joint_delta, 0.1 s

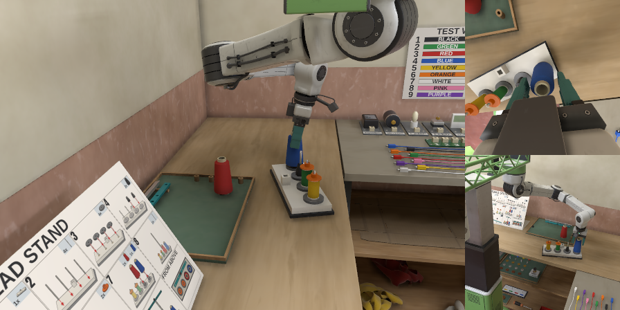R joints 26 76 99 96 -66 -89 -126, 477 -442 124, 19 1 -98, 2 -100 0, 59. Torso joints 559. Base. Camera 426 712 548, 20 -90 -38, -98 -20 -4

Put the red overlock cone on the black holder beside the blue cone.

R501500500500500499500501 B500500500
